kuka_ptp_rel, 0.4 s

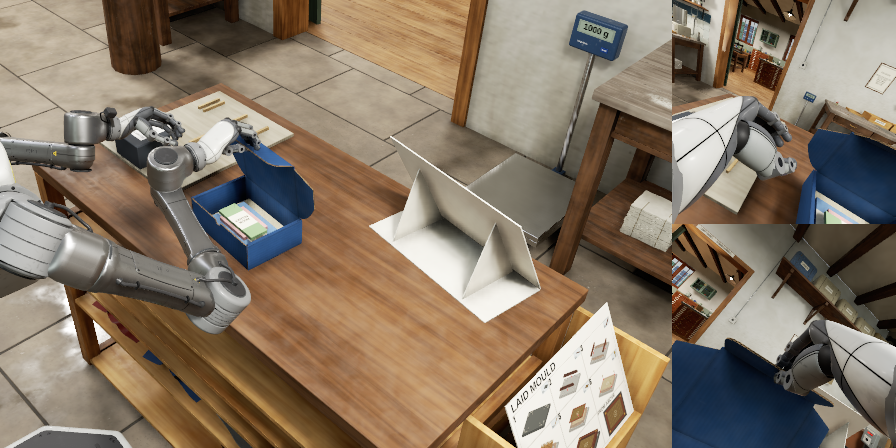R joints 45 21 -61 106 -37 -80 78, 677 4 258, 80 0 -60, 60 0 80, 0, tips 17 43 134, 26 56 136, 9 57 136, -11 56 131. L joints 14 54 -39 128 -13 -55 133, 610 226 197, 61 -62 -50, -76 -64 -14, 27, tips 15 -29 135, 24 -71 136, 6 -72 135, -12 -73 131. Torso joints 798. Base. Camera -164 -1187 1189, 54 56 -63, 75 -67 5

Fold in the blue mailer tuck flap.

R: PTP_REL {A1 -2.27, A2 -0.32, A3 -3.42, A4 -3.35, A5 -10.72, A6 1.09, A7 6.23}
R: SET_thumb({thumb_x -5.2, thumb_y -35.8, thumb_z 19.2})
R: SET_index({index_x 5.4, index_y 22.7, index_z 10.9})
R: SET_middle({middle_x 2.6, middle_y 14.8, middle_z 7.5})
R: SET_ring({ring_x -0.1, ring_y 7.6, ring_z 3.3})
L: PTP_REL {A1 -0.24, A2 0.20, A3 0.17, A4 0.33, A5 -0.06, A6 -0.01, A7 0.08}
L: GRIP(26.8)
